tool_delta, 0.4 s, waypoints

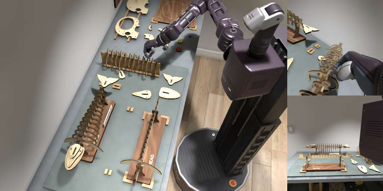R 27 1130 1077, -14 98 -14, -95 -9 31, 0, tips 13 35 104, 14 46 105, 6 36 60, -8 34 54, -18 33 49. Base. Camera 1289, 0 81 58, 100 0 0

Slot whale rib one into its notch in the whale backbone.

R512506436500500499500t501510496i502490496m500500497r500500497l500500498 B500500500
